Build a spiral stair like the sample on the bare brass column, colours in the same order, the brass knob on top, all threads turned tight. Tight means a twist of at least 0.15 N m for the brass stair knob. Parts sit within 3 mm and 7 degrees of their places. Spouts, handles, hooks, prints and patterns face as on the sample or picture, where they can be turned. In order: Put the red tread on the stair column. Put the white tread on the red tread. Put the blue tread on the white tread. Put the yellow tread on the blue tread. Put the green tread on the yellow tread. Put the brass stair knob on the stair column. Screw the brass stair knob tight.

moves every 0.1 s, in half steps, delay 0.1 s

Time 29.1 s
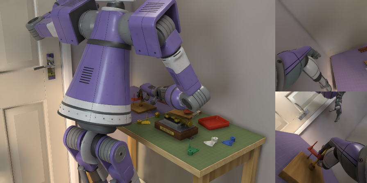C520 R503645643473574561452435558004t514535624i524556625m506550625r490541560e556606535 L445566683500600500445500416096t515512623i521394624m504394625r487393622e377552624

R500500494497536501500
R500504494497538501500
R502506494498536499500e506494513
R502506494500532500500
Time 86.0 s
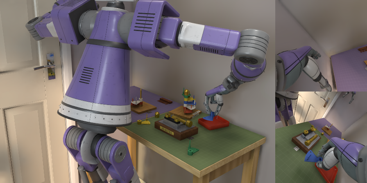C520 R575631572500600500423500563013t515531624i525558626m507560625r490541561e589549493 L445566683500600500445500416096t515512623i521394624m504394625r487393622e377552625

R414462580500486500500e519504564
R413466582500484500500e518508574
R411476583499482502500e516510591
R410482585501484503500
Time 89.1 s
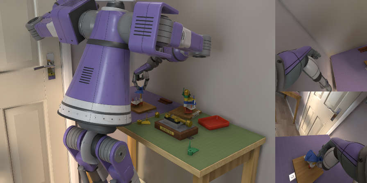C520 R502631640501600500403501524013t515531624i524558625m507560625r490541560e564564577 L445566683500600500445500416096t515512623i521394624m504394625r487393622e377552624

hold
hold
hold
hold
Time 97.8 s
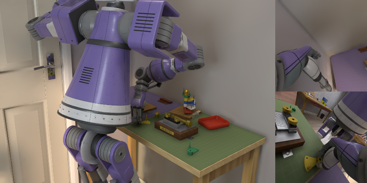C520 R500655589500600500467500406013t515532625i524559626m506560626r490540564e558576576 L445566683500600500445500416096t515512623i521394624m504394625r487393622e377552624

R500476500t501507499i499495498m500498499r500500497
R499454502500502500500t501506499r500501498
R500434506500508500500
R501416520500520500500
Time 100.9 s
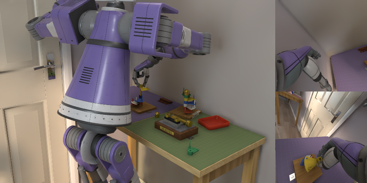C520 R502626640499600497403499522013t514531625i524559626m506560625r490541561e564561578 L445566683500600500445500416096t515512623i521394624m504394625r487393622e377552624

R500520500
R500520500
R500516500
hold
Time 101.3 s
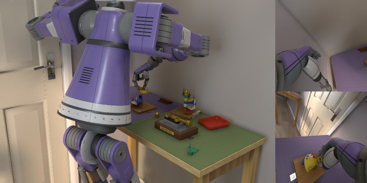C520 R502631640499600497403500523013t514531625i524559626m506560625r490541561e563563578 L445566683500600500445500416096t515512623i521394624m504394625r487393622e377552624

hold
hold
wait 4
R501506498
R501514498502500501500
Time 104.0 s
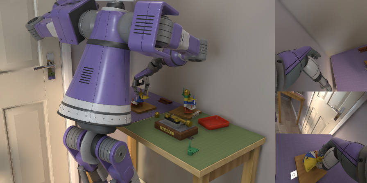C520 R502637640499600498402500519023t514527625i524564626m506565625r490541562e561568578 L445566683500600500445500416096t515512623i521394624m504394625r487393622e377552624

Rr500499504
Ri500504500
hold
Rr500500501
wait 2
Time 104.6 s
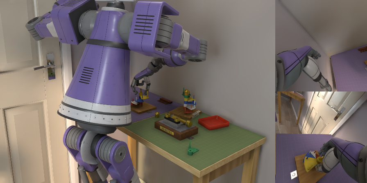C520 R502637640499600498402500519035t515521624i524572625m506572625r490540566e561568578 L445566683500600500445500416096t515512623i521394624m504394625r487393622e377552624

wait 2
R500494500
R500480500e506482502
R502458494e517468500
R509438482501496498500e531460490
R519444452500492500500e549466471
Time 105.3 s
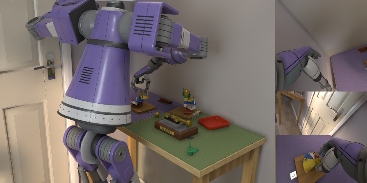C520 R502631639499600498402500518035t515521624i524572625m506572625r490540566e565562578 L445566683500600500445500416096t515512623i521394624m504394625r487393622e377552624

R533476419500488500500e562482446
R542502394500484500500e565494430
R544512390500482500500e561498424
R544512388499480502500e556500420
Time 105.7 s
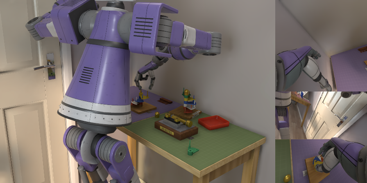C520 R511626618500600499400500507035t515521624i524572625m506572625r490540566e578559563 L445566683500600500445500416096t515512623i521394624m504394625r487393622e377552624

R544514388497480501500e549500418
R545512387498482499500e544496414
R545512387500482500500e537494409
R544514388500482500500e531494407
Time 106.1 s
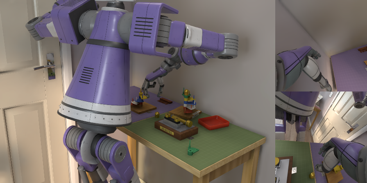C520 R521629593500600499400500493035t515521624i524572625m506572625r490540566e588558544 L445566683500600500445500416096t515512623i521394624m504394625r487393622e377552624

R544514388498482499500e525492407
R545514387498482499500e518490402
R544512390500482500500e512488400
R544512388500480500500e505484398
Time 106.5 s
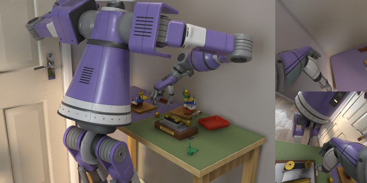C520 R529631572500600500402500481035t515521624i524572625m506572625r490540566e593556522 L445566683500600500445500416096t515512623i521394624m504394625r487393622e377552624

R544512388498480499500
R546510389498482499500
R544514388498482499500
R544514390500482500500
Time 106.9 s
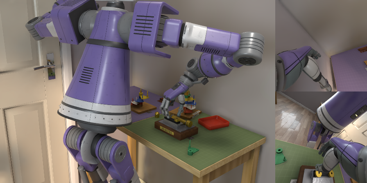C520 R540634544500600500406500466035t515521624i524572625m506572625r490540566e590551499 L445566683500600500445500416096t515512623i521394624m504394625r487393622e377552624

R544514390500482500500
R543520398498482499500
R537532409498482499500
R527538437498484499500
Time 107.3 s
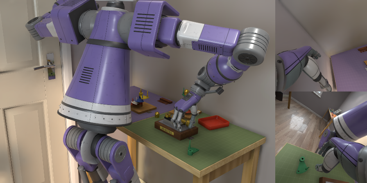C520 R549639522500600501411500454035t515521624i524572625m506572625r490540566e584546482 L445566683500600500445500416096t515512623i521394624m504394625r487393622e377552624

R515536465498488499500
R506526489
hold
hold
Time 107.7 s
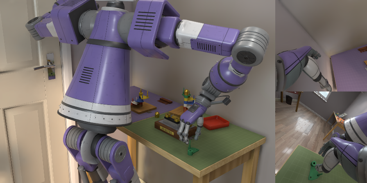C520 R551644518500600500414500449035t515521624i524572625m506572625r490540566e584547482 L445566683500600500445500416096t515512623i521394624m504394625r487393622e377552624

hold
hold
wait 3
R500512500
R500524500
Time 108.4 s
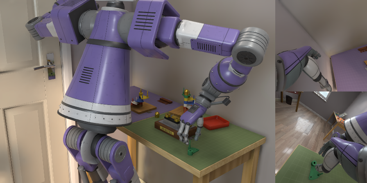C520 R550645518500600500414500449035t515521624i524572625m506572625r490540566e584547483 L445566683500600500445500416096t515512623i521394624m504394625r487393622e377552624

R500538500
R500548500
R500542500
R500528500
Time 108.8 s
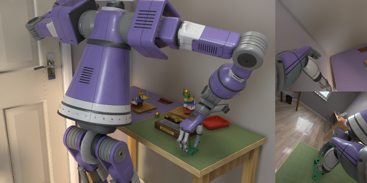C520 R551655518500600500414500449035t515521624i524572625m506572625r490540566e586552488 L445566683500600500445500416096t515512623i521394624m504394625r487393622e377552624

R500514500
R500504500
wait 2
Rt500504500i500495500m500495500
hold
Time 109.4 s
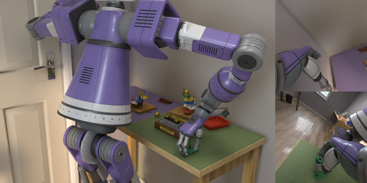C520 R550656518500600500414500449031t515523624i524570625m506570625r490540566e587553489 L445566683500600500445500416096t515512623i521394624m504394625r487393622e377552624

Rt500504500i500495500m500495500
Rt500503500i500495500m500495500
Rt500503500i500495500m500495500
Rt500503500i500495500m500495500
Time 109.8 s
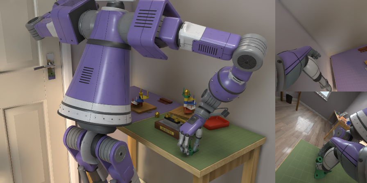C520 R550656518500600500414500449021t515527624i524563625m506563625r490540566e587553489 L445566683500600500445500416096t515512623i521394624m504394625r487393622e377552624

Rt500503500i500495500m500495500
Rt500503500i500495500m500495500
Rt500504500i500495500m500495500
Rt500499500i500495500m500495500
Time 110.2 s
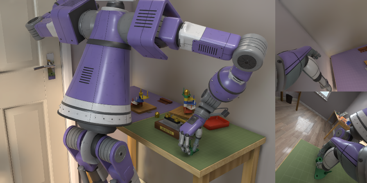C520 R550656518500600500414500449014t515529624i524559626m506558626r490540566e587553489 L445566683500600500445500416096t515512623i521394624m504394625r487393622e377552624

Rt500502499i500499499m500499499
Rt500505499i499499499m500499499r500500498
R500494500r500500497
R500482500t501506499i500498499m500498499
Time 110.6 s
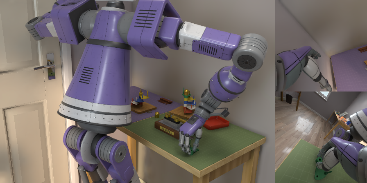C520 R551655518500600500414500449014t515529624i523559625m506558626r490540564e587552489 L445566683500600500445500416096t515512623i521394624m504394625r487393622e377552624

R498464506i500497499m500497499r500500497
R495442515500504500500
R484434539500514500500
R470442572500526500500
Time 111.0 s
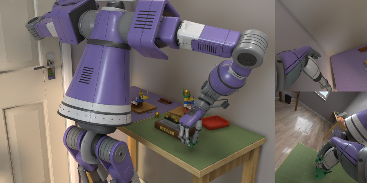C520 R549644522500600500412500453013t515529624i524558625m506558626r490540562e585548485 L445566683500600500445500416096t515512623i521394624m504394625r487393622e377552624

R462450595500534500500t500505499r500501499
R460454607500536500500e523508555
R458456604500536500500
R458456606502538501500
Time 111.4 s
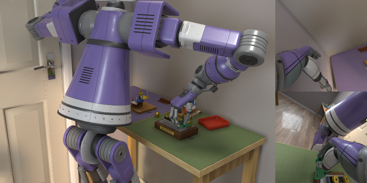C520 R539632546501600500402501481013t515529624i524558625m506558626r490541561e589550495 L445566683500600500445500416096t515512623i521394624m504394625r487393622e377552624

R458460606501538503500
R457464608501538503500
R457472608502538501500
R456480610502538501500e507506592
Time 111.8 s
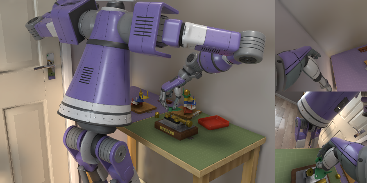C520 R530625570500600500400500509013t515529624i524558625m506558626r490541561e593552511 L445566683500600500445500416096t515512623i521394624m504394625r487393622e377552624

R456488612502540501500
R454494615502542501500
R454500615502540501500
R454502615502540501500
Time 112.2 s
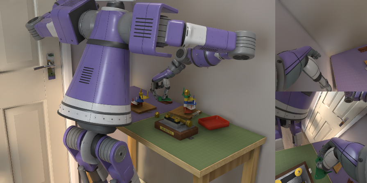C520 R520624595500600499408500538013t515529624i524558625m506558626r490541561e592555533 L445566683500600500445500416096t515512623i521394624m504394625r487393622e377552624

R454504615502540501500
R455504613503540499500e464516595
R454502615503542499500
R454502615502542501500
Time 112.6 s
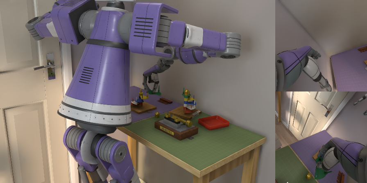C520 R510624619500600499423501564013t515529624i524558625m506558626r490541561e584558554 L445566683500600500445500416096t515512623i521394624m504394625r487393622e377552624

R460504607502538501500
R464504593503532499500
R472504571503526499500
R482504549503518499500
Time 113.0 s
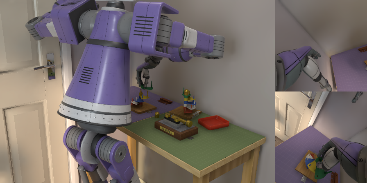C520 R503624636500600499438500578013t515529624i524558625m506558626r490541561e573563568 L445566683500600500445500416096t515512623i521394624m504394625r487393622e377552624

R492502527503510499500
hold
hold
hold
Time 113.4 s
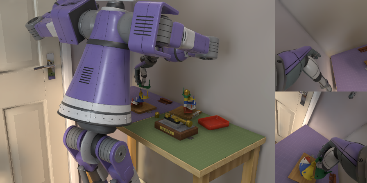C520 R502624640500600500442500581013t515529624i524558625m506558626r490541561e571564570 L445566683500600500445500416096t515512623i521394624m504394625r487393622e377552624

Rt502505499
hold
hold
hold
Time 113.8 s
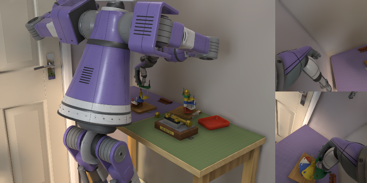C520 R502624640500600500441500581013t516529624i524558625m506558625r490541561e571564570 L445566683500600500445500416096t515512623i521394624m504394625r487393622e377552624

R499504502500504500500
R499506502501508498500
R499508502501510496500
R501510503501510496500
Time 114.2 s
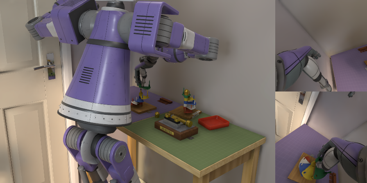C520 R502626640502600501446500584013t516529624i524558625m506557625r490541561e570566571 L445566683500600500445500416096t515512623i521394624m504394625r487393622e377552624

R502512501501508496500e497504503
R500512500t500505499i499498500
R500510500
R500510500
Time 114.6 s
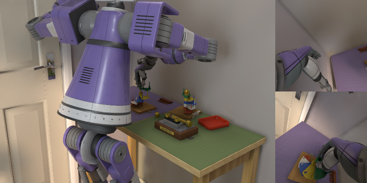C520 R502628640503600501449501586014t516530624i524559626m506558626r490541561e570567571 L445566683500600500445500416096t515512623i521394624m504394625r487393622e377552624

R500510500
R497510501
R499510502
R500510500
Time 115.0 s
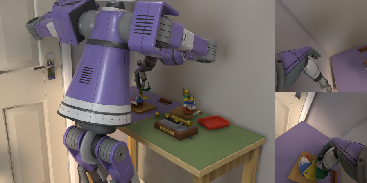C520 R502630640503600501449501586013t516530624i524559626m506558626r490541561e569567571 L445566683500600500445500416096t515512623i521394624m504394625r487393622e377552624

R500512500
hold
hold
hold
hold
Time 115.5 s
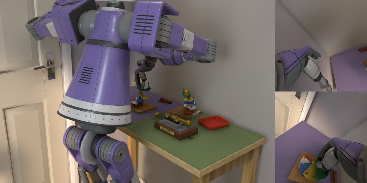C520 R502630640504600501449501586013t515530624i524559626m506558626r490541561e569568571 L445566683500600500445500416096t515512623i521394624m504394625r487393622e377552624

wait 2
R504506499500496511500
R505502498501490522500
R507498498501488526500
R508494501501490526500t500504499i500495498
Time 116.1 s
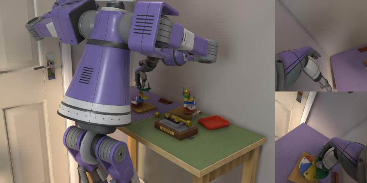C520 R502629640494600501445496583013t516531624i524560626m506558626r490541561e572568568 L445566683500600500445500416096t515512623i521394624m504394625r487393622e377552624

R504496501501494515500
R502500501
hold
hold
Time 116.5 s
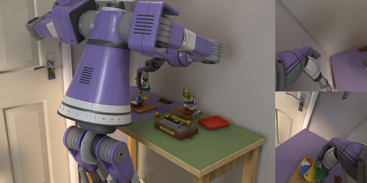C520 R502628640485599501442491581013t516530624i525559626m506558626r490541561e573567567 L445566683500600500445500416096t515512623i521394624m504394625r487393622e377552624

hold
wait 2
R500502500499498502500
R502502501499498504500
R502502501501498504500
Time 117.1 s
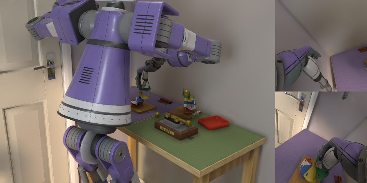C520 R502628640484599500442491581013t516530624i525559626m506558626r490541561e573567567 L445566683500600500445500416096t515512623i521394624m504394625r487393622e377552624

R502502501501498504500t498504499
R502502501499496504500
R502504501499496504500
hold
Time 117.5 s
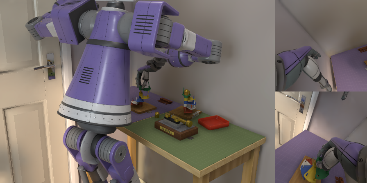C520 R502628640482598499440490579013t516531624i525559626m506558626r490541561e573567567 L445566683500600500445500416096t515512623i521394624m504394625r487393622e377552624

R500502500501498504500
R502502501501496504500
R502502501499496504500
R502502501499498504500
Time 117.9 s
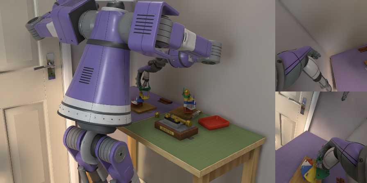C520 R502629640479598499439488578012t516531624i525558625m506558626r490541561e573568566 L445566683500600500445500416096t515512623i521394624m504394625r487393622e377552624

R502502501499498504500
R502502501501496504500
R500502500501496504500
R502502501499498504500i499499500m500496498
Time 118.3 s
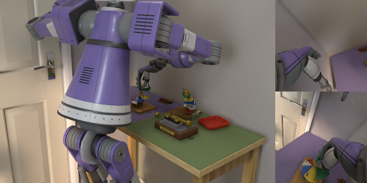C520 R502629640477597497437487577011t516531624i524557625m506558626r490541561e573569566 L445566683500600500445500416096t515512623i521394624m504394625r487393622e377552624

R502502501499498504500
R500504500
R500506500499498502500
R500510500499498502500
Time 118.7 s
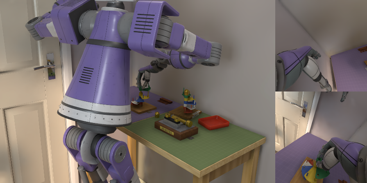C520 R502629640475597496437486576011t516531624i524557625m506558626r490541561e573570566 L445566683500600500445500416096t515512623i521394624m504394625r487393622e377552624

R500514500
Rt497502500
hold
hold
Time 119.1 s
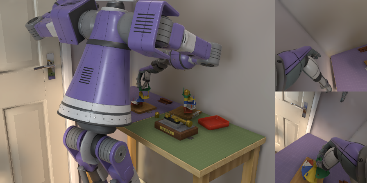C520 R502629640474596496437486576010t517532624i524557625m506558626r490541561e572570566 L445566683500600500445500416096t515512623i521394624m504394625r487393622e377552624

hold
hold
hold
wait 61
R504510499499496510500
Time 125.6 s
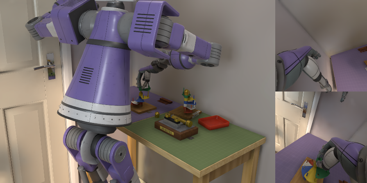C520 R502629640474596496437486576010t517532624i524557625m506558626r490541561e572570566 L445566683500600500445500416096t515512623i521394624m504394625r487393622e377552624

R506504500496492522500
R506500500497490526500
R506496500499490525500
R504496499500494517500
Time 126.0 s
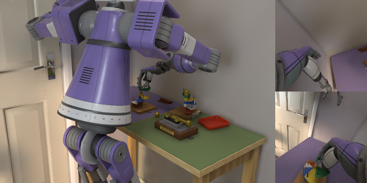C520 R503628640458590492435476572010t517532624i523556625m506558626r490541561e571577563 L445566683500600500445500416096t515512623i521394624m504394625r487393622e377552624

hold
hold
hold
hold
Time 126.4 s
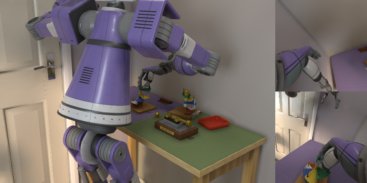C520 R503628640456589492435475572011t516531624i523556625m506558626r490541561e570578562 L445566683500600500445500416096t515512623i521394624m504394625r487393622e377552624

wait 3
R500502500497500501500
R499502502497498503500
R499502502497498503500
R499502502494500504500
